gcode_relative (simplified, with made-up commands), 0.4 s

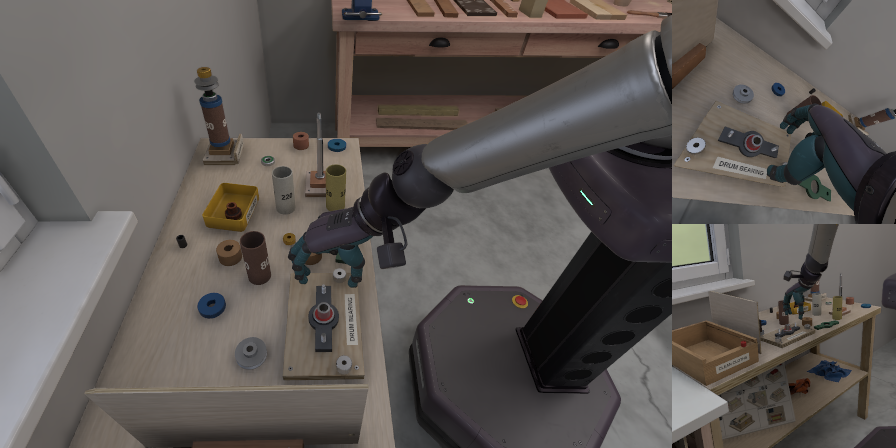R 516 125 87, 0 0 -100, 99 -16 0, 63, tips 15 8 124, 24 86 125, 7 86 125, -10 40 62, -22 39 56. Base. Camera 506 493 572, 0 -71 -70, -100 -1 2

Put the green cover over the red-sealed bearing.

G91 G1 X-19.2 Y-89.7 Z-4.1 A0.0 B0.1 C-5.0 S62.1
M100 (ring) 0.1 -0.1 2.5
M100 (little) 0.1 0.0 1.5
